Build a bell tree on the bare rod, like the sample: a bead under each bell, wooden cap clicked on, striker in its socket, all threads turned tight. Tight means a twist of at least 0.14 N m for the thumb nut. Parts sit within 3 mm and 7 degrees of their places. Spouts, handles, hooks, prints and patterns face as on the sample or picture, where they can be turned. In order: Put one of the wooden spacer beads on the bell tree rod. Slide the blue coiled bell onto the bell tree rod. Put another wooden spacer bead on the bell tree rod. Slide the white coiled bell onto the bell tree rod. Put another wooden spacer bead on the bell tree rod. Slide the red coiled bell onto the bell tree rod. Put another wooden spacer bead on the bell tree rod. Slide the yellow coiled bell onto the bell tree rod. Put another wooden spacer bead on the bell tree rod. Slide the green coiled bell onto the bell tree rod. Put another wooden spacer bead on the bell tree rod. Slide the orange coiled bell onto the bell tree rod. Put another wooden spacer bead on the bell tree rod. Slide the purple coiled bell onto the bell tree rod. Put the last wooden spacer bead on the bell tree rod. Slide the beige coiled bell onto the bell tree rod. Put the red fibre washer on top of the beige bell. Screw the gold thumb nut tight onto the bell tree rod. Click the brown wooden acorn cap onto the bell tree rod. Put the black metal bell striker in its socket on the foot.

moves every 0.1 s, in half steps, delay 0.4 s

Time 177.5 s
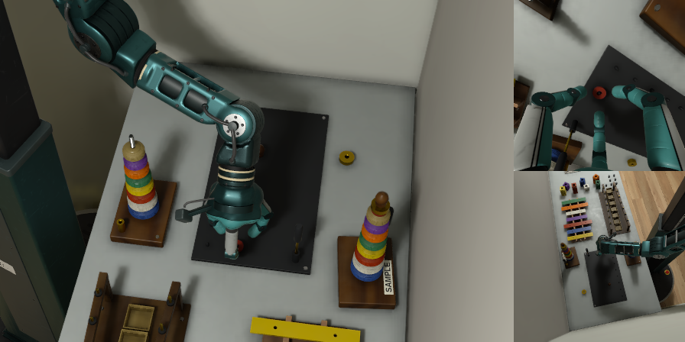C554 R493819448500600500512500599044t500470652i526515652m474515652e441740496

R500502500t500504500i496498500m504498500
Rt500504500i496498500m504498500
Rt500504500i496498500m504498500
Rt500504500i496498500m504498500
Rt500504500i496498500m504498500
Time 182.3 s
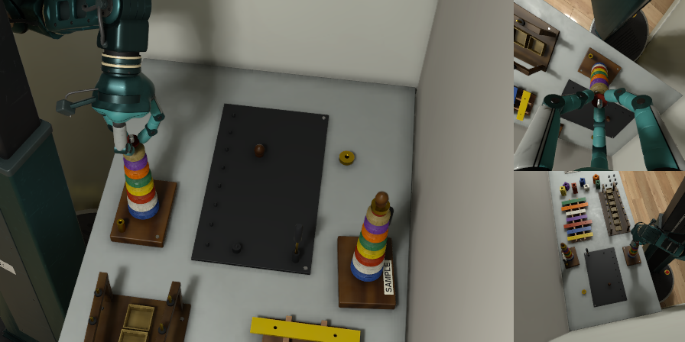C554 R451776468500600500512500599020t500482652i515509652m484509652e403745519

Rt500505498i494497497m506495497
R500502500t500502499i498499499m502498499
Rt500499500i501500500m499500500
R500498500t500498500i501501500m499501500
R500494500t500498500i501501500m498501500
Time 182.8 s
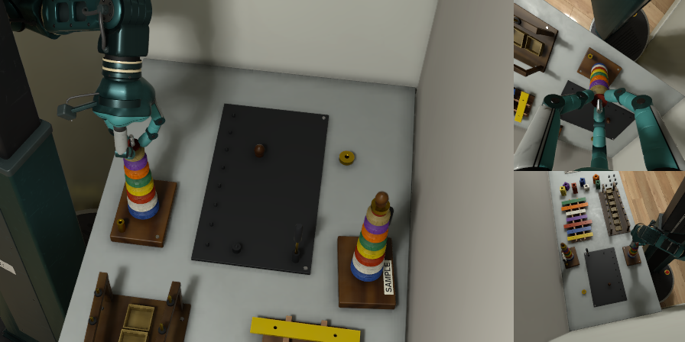C554 R451778468500600500512500599020t500482652i515509652m484509652e402745519

R500494500t500498500i502501500m498501500
Rt500495500i505503500m495503500
Rt500492500i507504500m493504500
Ri506504500
hold
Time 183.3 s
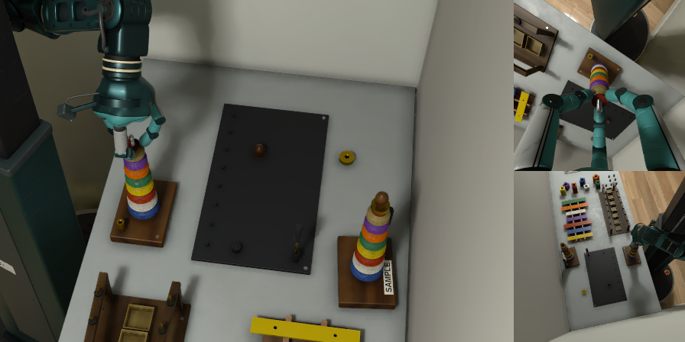C554 R451777468500600500512500599023t500480652i517510652m483510653e402745519

hold
R500486500t500495500i505503500m496503500
R503470500500498500500i505503500
R509454502500494500500m496502500
R518444506500490500500
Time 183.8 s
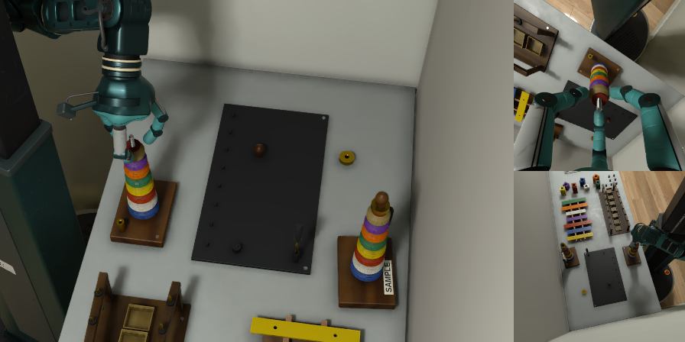C554 R451777468500600500512500599040t500472652i524514652m475514652e402745519

R534442511500484500500
R554448515500480500500
R575460520502474501500
R591472525502470501500
R597488527500466500500
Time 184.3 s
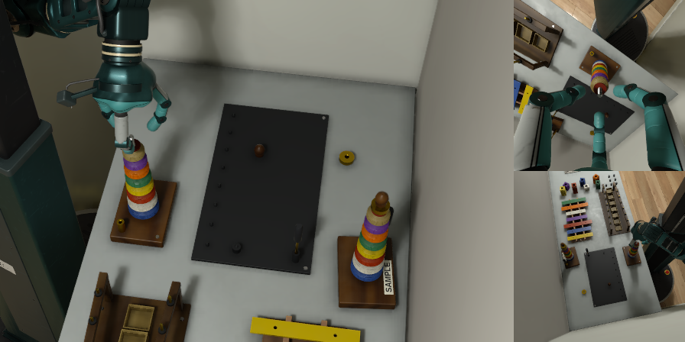C554 R452768469500600500508500600050t500467652i529517652m471517653e407746516

R599500528501464498500
R596512528501464498500
R593520526501464498500
R588528525501462498500
R585532526501462498500
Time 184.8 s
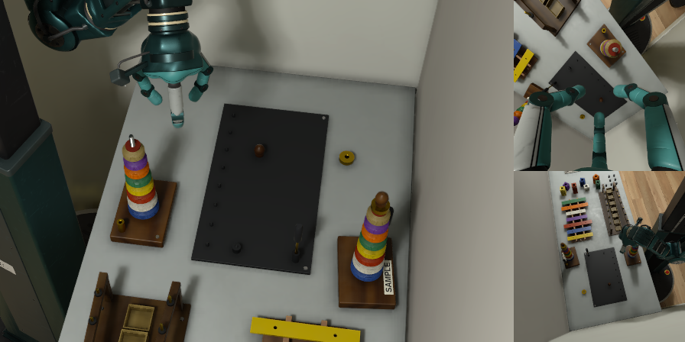C554 R473759474499600499483500599051t500467652i529517652m471517653e424745508

R584538525500464497500
R581542525500464497500
R578546523501462498500
R577552524501462498500
R577558524501464498500
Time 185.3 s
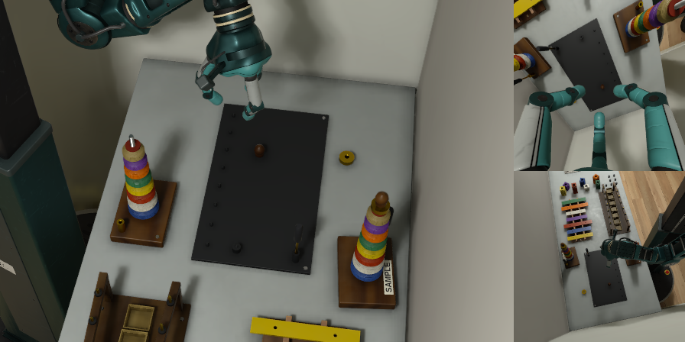C554 R497764481499600500451499587051t500467652i529517652m471517653e435743508

R577560524500464497500
R575564526501464496500
R574570527502464497500
R571574528501466498500
R569574528500470497500
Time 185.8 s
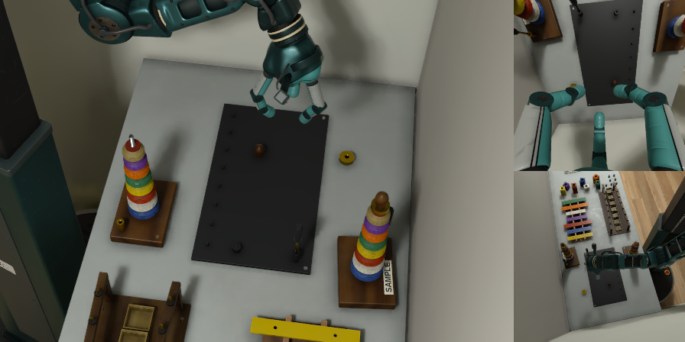C554 R518777488498600500424499566051t500467652i529517652m471517653e444740508

R559570528500474497500
R548560526501480498500
R533544519502486497500
R518526513502492497500
R505512506
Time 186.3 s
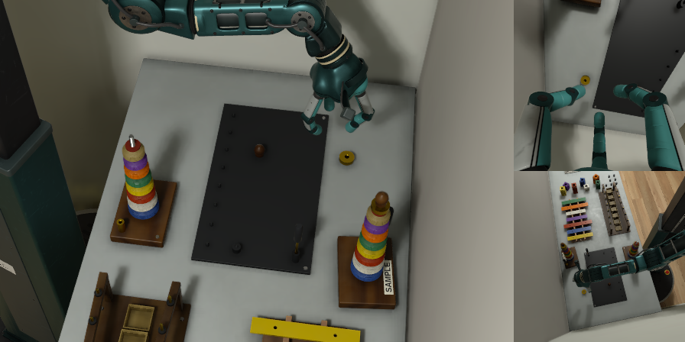C554 R538795495499600500408499538051t500467652i529517652m471517653e457734508

hold
hold
hold
R501502498
R500512500e502508501
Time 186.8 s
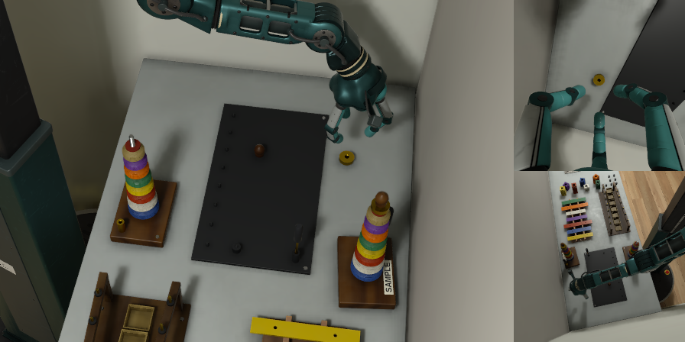C554 R546805500499600500404499527051t500467652i529517652m471517653e466727509

R500526500e500526500
R500540500e500540500
R500550500e502542501
R500550500e504540501
R500544500e502540501
